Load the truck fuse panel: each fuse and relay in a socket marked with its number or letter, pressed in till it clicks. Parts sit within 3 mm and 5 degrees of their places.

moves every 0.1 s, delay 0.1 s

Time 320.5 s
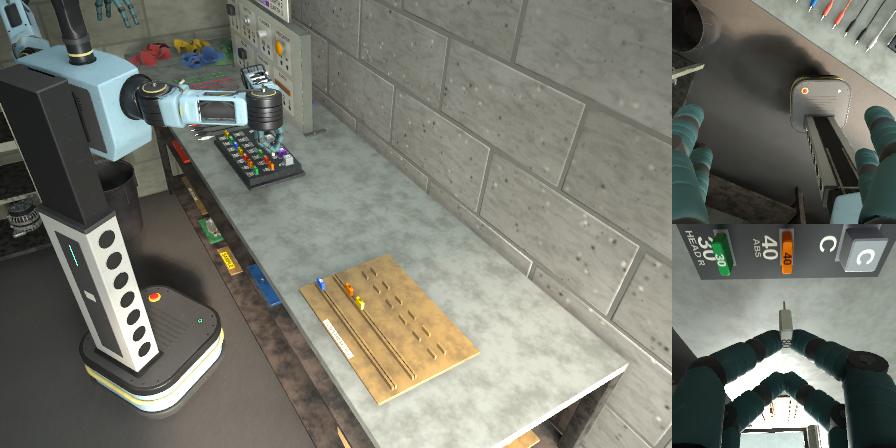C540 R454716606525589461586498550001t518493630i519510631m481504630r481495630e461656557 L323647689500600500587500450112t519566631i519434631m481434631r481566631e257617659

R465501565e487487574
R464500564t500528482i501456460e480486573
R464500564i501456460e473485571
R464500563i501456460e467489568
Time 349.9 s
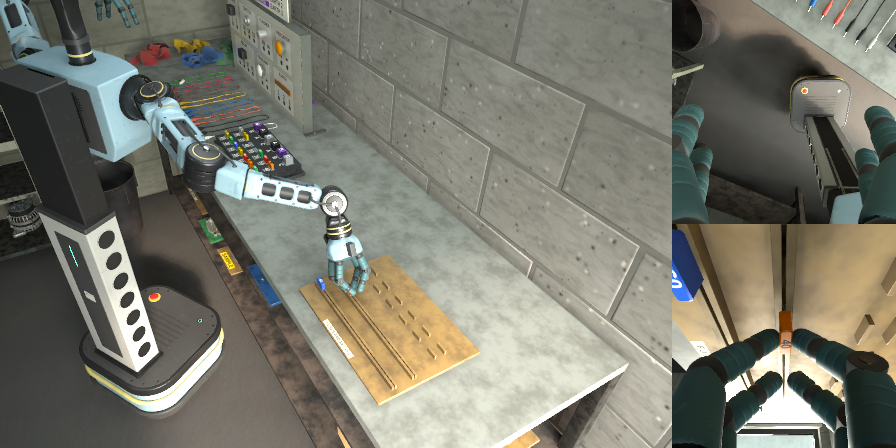C540 R518736471523589461586500550006t519490631i519513632m481509631r481492631e431668499 L323647689500600500587500450112t519566631i519434631m481434631r481566631e258617659

R499494500t500506498i500491497m500493497r500508497
R499488500t500518491i500472485m500476485r500525484
R498480500t500528482i500459470m500463469r500538468
R498475500t500531478i500457463m500460463r500540462
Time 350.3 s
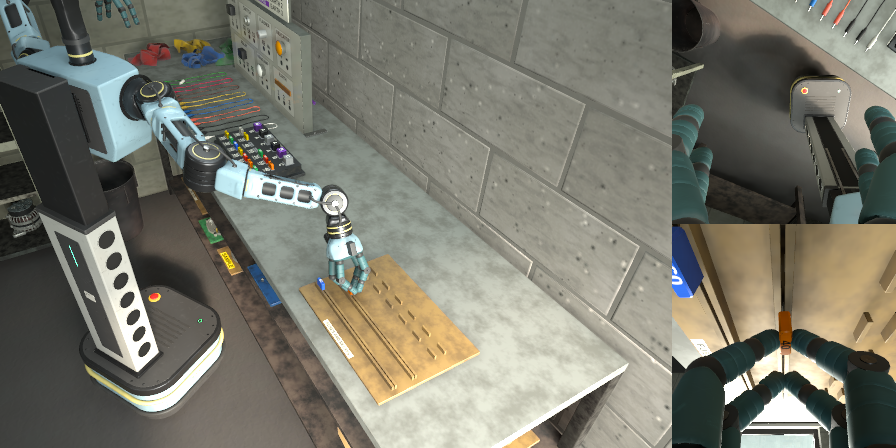C540 R518734472523589461586500550002t519492631i519510631m481506630r481495630e430667498 L323647689500600500587500450112t519566631i519434631m481434631r481566631e258617659

R498474499r500540463
R499477499m500461464
R499485499e498500499
R499492500499501500500
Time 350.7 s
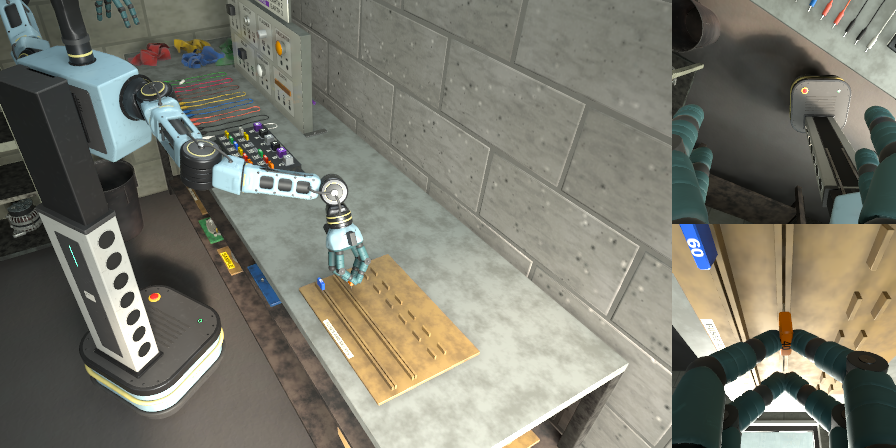C540 R518726471523589461586500551001t519493630i519510631m481505630r481496630e429665497 L323647689500600500587500450112t519566631i519434631m481434631r481566631e258617659

hold
hold
hold
R496493505
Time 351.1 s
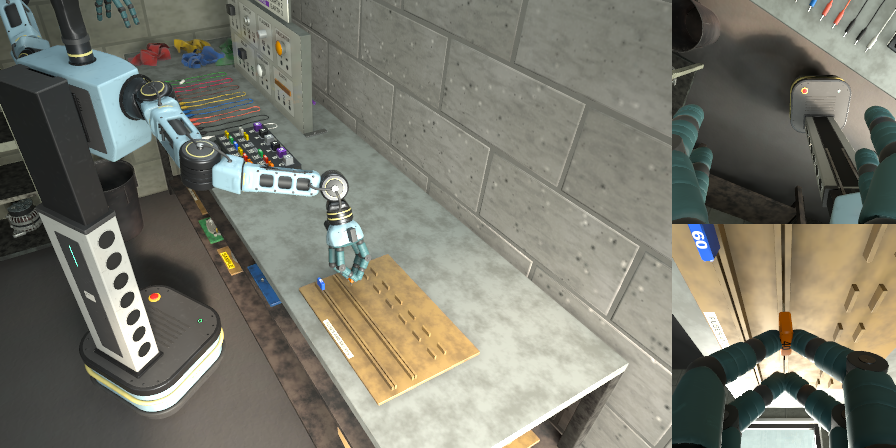C540 R518725471522589460587500550001t519493630i519510631m481505630r481496630e429666497 L323647689500600500587500450112t519566631i519434631m481434631r481566631e258617659

R493487512
R487484525
R482486537501500499500
R476491549
